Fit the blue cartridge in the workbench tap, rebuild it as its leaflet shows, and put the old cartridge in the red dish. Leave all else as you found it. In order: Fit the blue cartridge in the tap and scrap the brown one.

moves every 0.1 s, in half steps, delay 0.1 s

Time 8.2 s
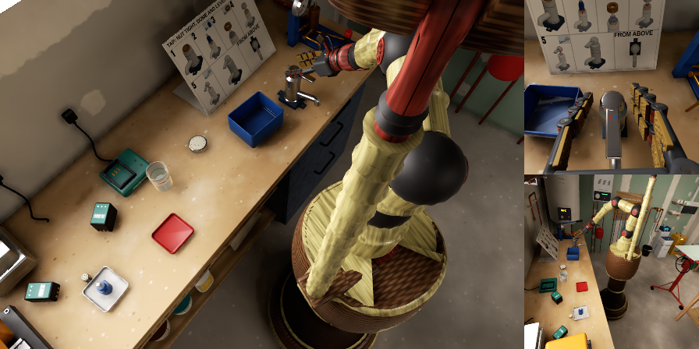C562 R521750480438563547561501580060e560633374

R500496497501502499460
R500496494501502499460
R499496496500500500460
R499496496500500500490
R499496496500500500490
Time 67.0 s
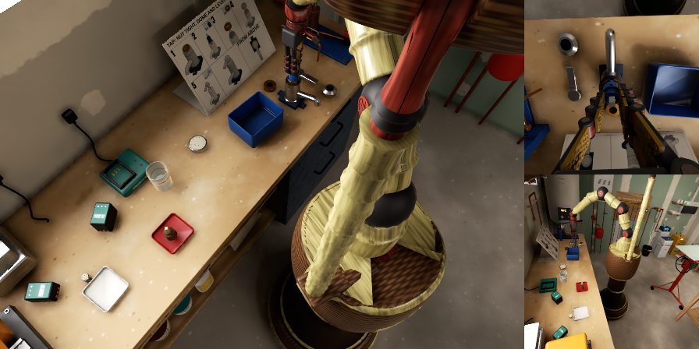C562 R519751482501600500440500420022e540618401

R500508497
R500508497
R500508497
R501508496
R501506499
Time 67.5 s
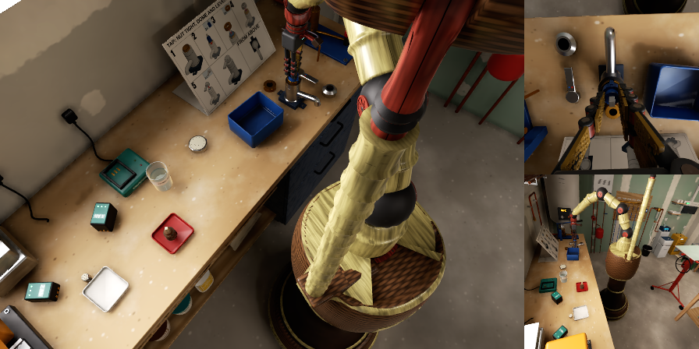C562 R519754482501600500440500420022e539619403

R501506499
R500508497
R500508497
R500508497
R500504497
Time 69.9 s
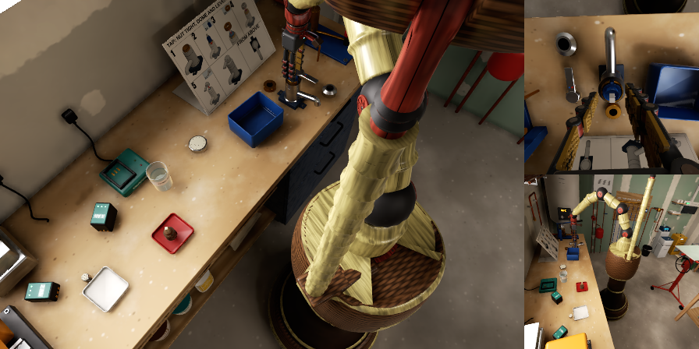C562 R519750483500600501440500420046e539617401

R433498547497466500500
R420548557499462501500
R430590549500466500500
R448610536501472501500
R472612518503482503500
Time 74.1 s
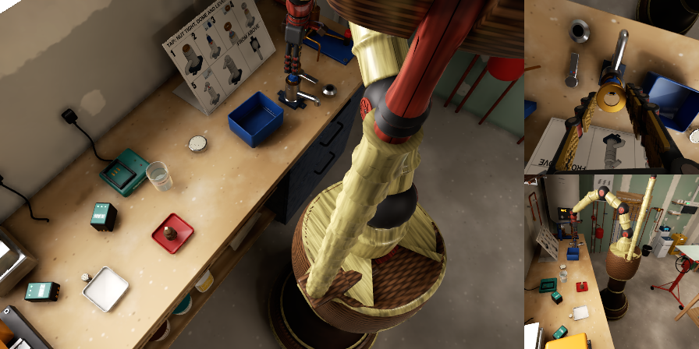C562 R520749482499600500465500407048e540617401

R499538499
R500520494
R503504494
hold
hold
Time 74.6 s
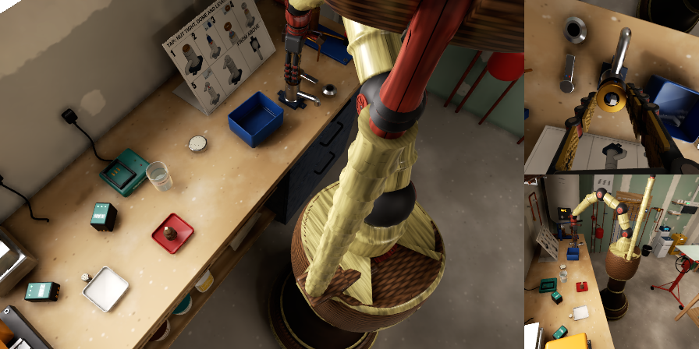C562 R520755482499600500464500407048e540620403

hold
hold
hold
hold
R500500494
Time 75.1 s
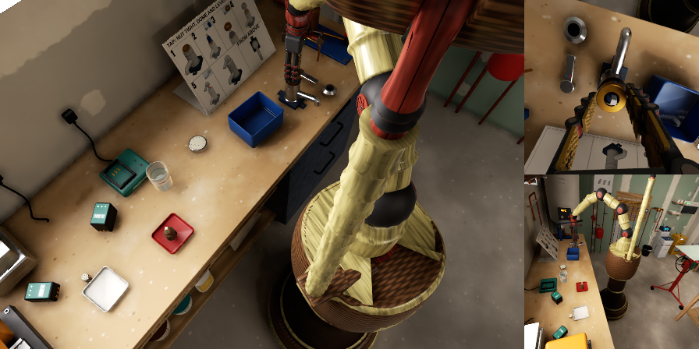C562 R520755483500600500464500407048e540620403

R500504492
R498508493
R499508496
R500508497
R500508497
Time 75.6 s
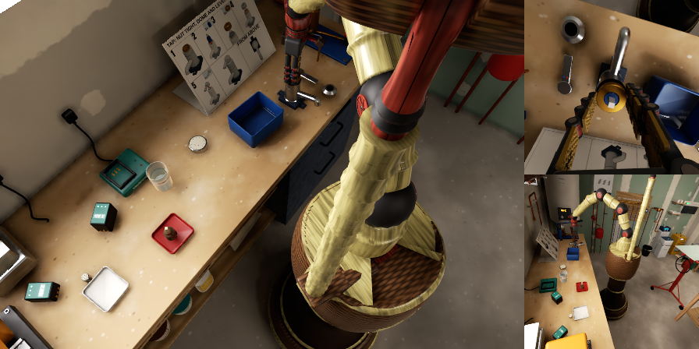C562 R519758482500600500465500407048e539621404

R500506497
hold
hold
R500502497500544500500
R500502497500586497500
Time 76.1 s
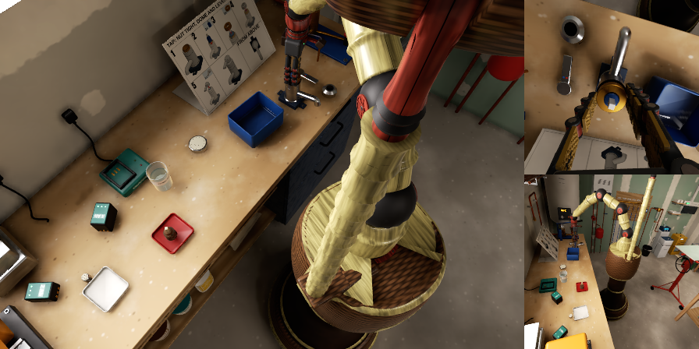C562 R519758482500600500454500411048e539621404

R500502497500604497500
R500502497499604499500
R500502497501606499500
R500502497500606497500
R500502497500606497500
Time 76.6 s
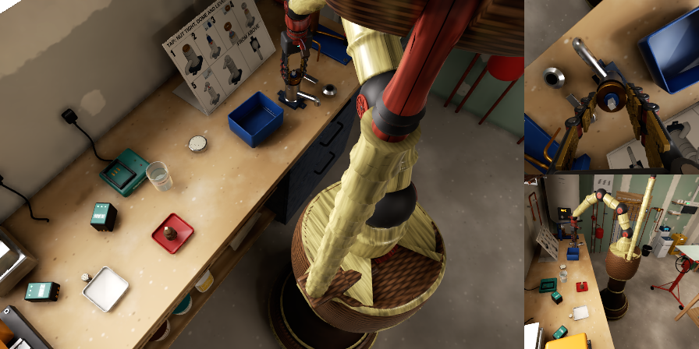C562 R519758482499600500401499487048e539621405

R501502499500606497500
R501502499500606497500
R503502497499606496500
R503502497497606497500
R503502497497606497500
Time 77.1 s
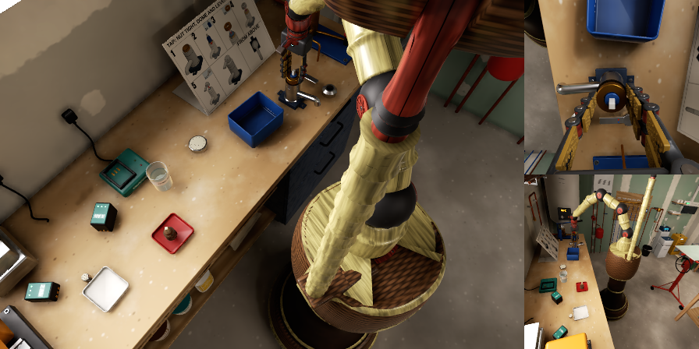C562 R519758482499600500433499574048e539621404

R503502497497606497500
R503502497497606497500
R501502496497606497500
R501502496497604497500
R501502496497604497500
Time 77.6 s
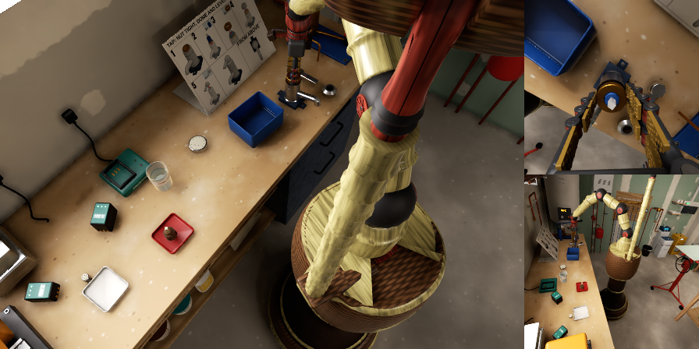C562 R519759482499600501522500597048e539621404

R501502496496606499512
R501502496496606499500
R501502496497600500500
R501502496499564499500
R501502496499516499500
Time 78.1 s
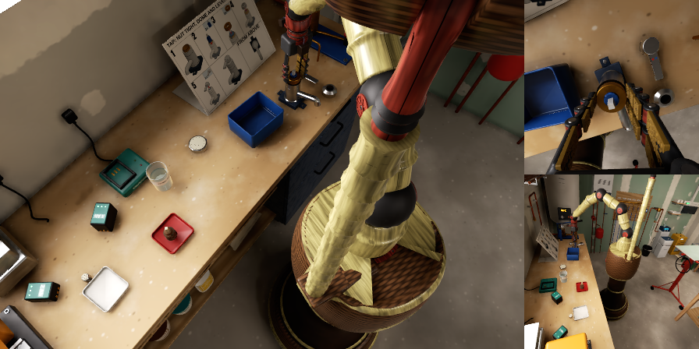C562 R519759482499600500588500548053e539621405

R500498497499458501500
R501496496500412503500
R503494497501392501500
R501494499501388501500
R499496499501388501500
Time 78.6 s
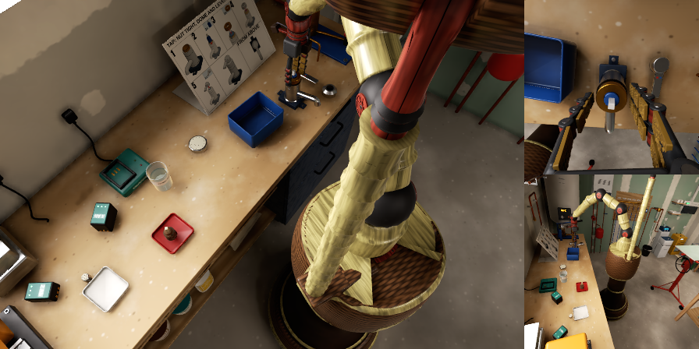C562 R519759482499600500534500594060e539621405

R500498497501388501500
R500496497500388500500
R500496497499390501500
R500496497500390503500
R501496499501388501500
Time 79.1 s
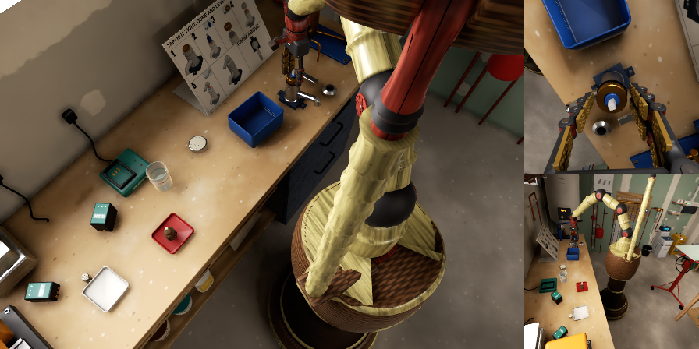C562 R519759482500600499437500577060e539622405

R501496499501388501500
R500496497501388501500
R500498497501388501500
R500496497501390501500
R500496497500390500500
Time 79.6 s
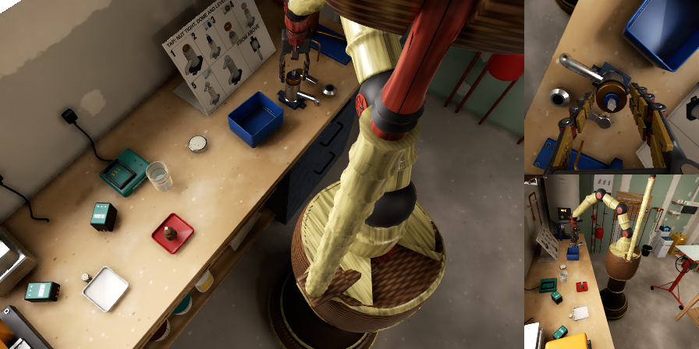C562 R519759482500600500401500485060e539621405

R501496499501388501500
R501498499500388503500
R500498497500390503500
R500496497501388501500
R500496497501388501500
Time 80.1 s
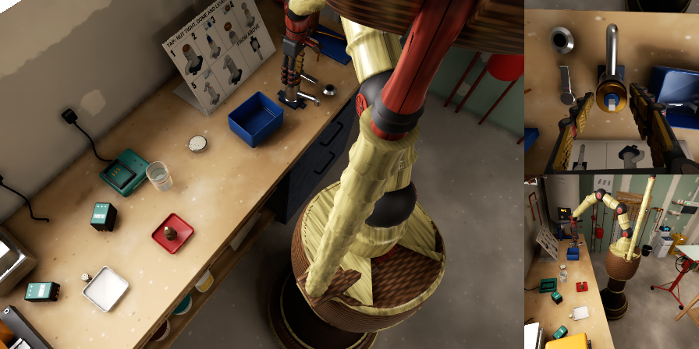C562 R519759482499600500463500407060e539621405

R500496497501388501500
R500496497501390501500
R501496499501390501500
R500496497501388501500
R500496497501388501500
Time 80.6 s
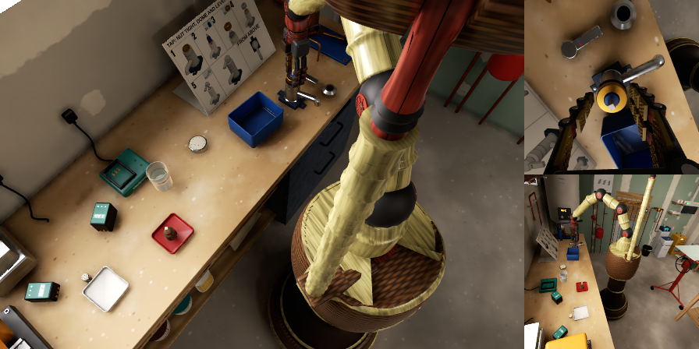C562 R519759482499600500561500420060e539621405

R500496497501388501460
R500498497501388501460
R500498497501396501460
R500496497500436500500
R500496497500476500460
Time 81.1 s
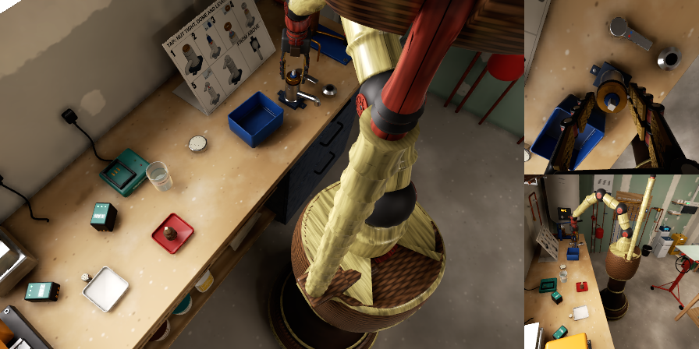C562 R519759482500600500600500498050e539621405

R500496497500496500460
R500496497500500500490
R500496497500502500490
R500496497500502500490
hold
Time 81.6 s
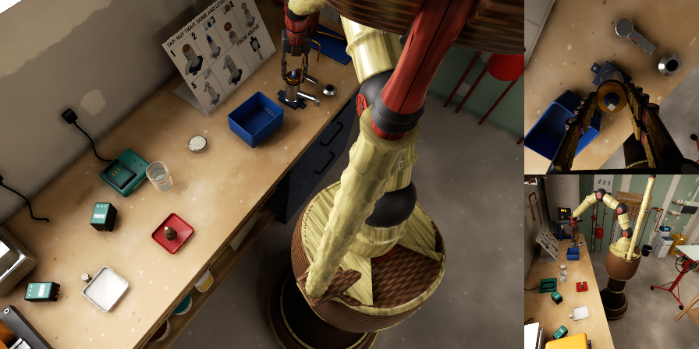C562 R519759482500600500600500499048e539621405

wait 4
R500496497500546500500
R500496497500592500500
R500496497499610499500
R500496497499610499500
R500496497499612499500
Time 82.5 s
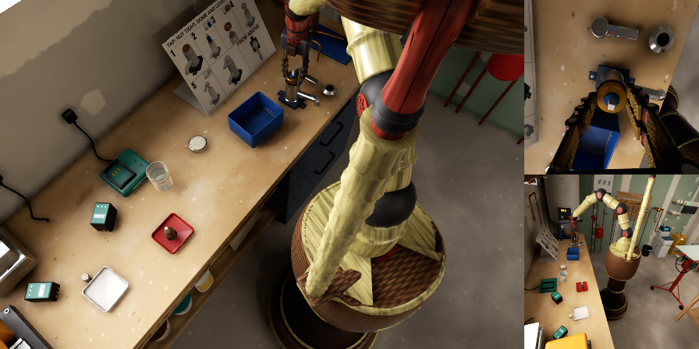C562 R519759482499600500580501440048e539621404

R500496497499612499500
R500496497497612497500
R499496499497612497500
R499496499497612497500
R499496499497612500500
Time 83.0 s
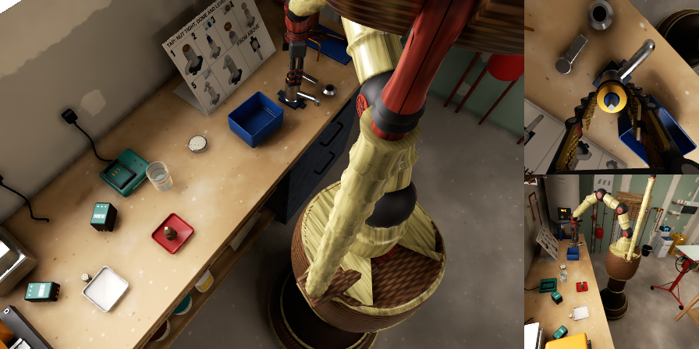C562 R519759482500600501489501401048e539621404

R499496499497612500500
R499496499497612500500
R499496499497612500500
R499496499499612501500
R499496499500612500500
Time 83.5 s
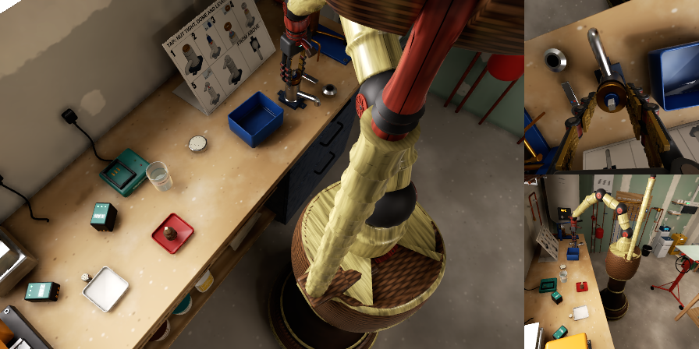C562 R519759482501600500409500458048e539622405

R499496499500612500500
R499496499500612500500
R499496499500612497500
R499496499500612497500
R499496499499610499500
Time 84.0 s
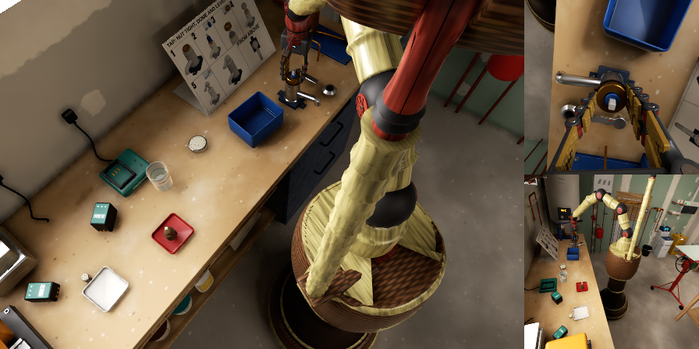C562 R519759482499600500418500557048e539622405

R499496499499610499500
R499496499497612497500
R499496499497612497500
R499498499497612497500
R500498500499612499500
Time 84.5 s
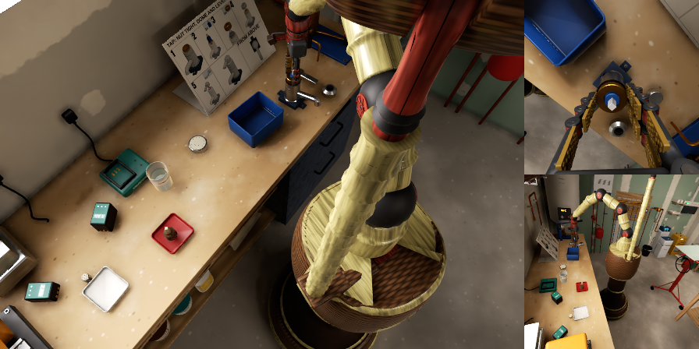C562 R519759482499600500506500600048e539621405

R500498500497612500512
R500498500497612500500
R500498500499604499500
R500496497500566500500
R500496497500516500500
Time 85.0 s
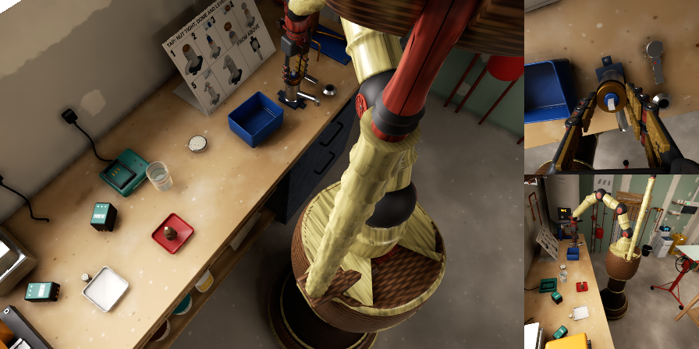C562 R519759482499600500586501551048e539622405

R500496497500458500500
R500496497501412501500
R501496499500392503500
R503496497500388503500
R500496497501388501500
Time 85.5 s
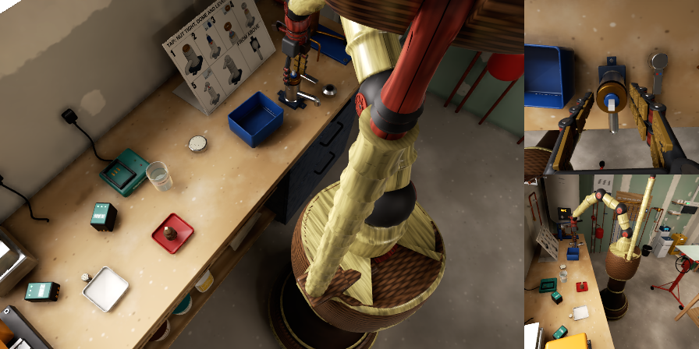C562 R519759482499600499543501590060e539622405

R500498497501388501500
R500496497501388501500
R500496497501388501500
R500496497501390501500
R501498496500390500500
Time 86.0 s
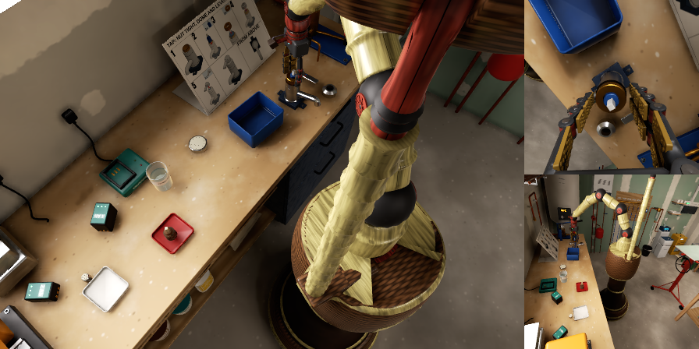C562 R519759482499600500444500583060e539622405

R501496499500388500500
R501496499501388501500
R501496499500388503500
R501498496500390503500
R500496497501390501500
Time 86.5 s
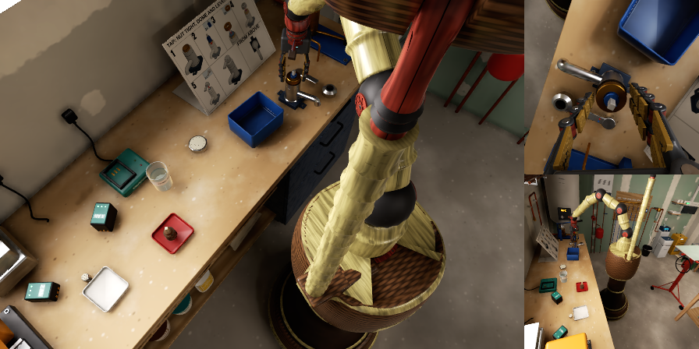C562 R519759482500600499400500495060e539622405

R500496497501388501500
R500496497501388501500
R501498499501388501500
R501498499501388501500
R500496497501388501500
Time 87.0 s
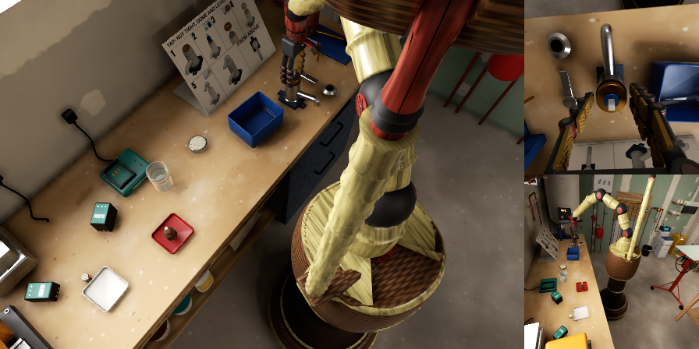C562 R519759482500600500454500411060e539622405

R500496497501390501500
R500496497501390501500
R500498497501388501500
R500496497501388501500
R500496497501388501500
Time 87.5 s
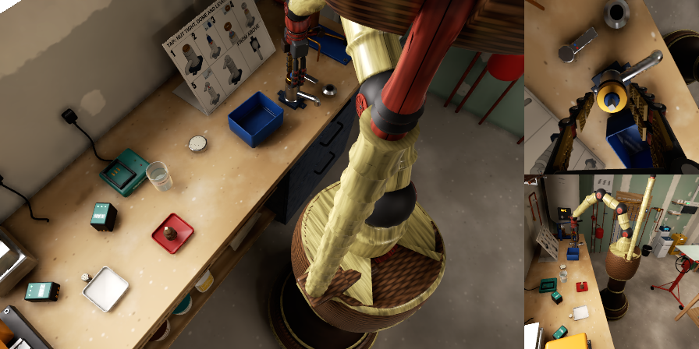C562 R519759482499600500552501415060e539621405

R500496497501388501460
R500498497501390501460
R500496497500398500460
R500496497500434500500
hold
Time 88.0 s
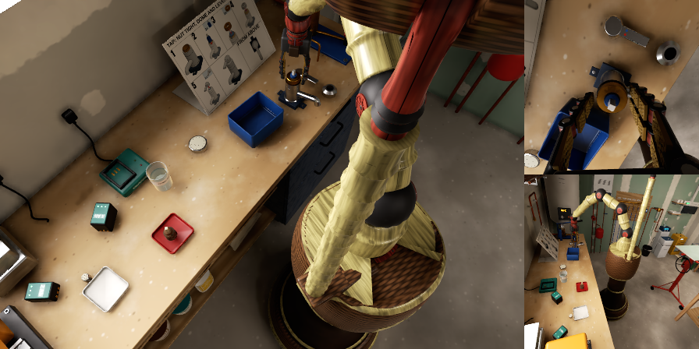C562 R519759482500600500600500495060e539622405

R501498499500496500460
R503496497500500500460
R500496497500500500490
R500496497500502500490
R500496497500502500490
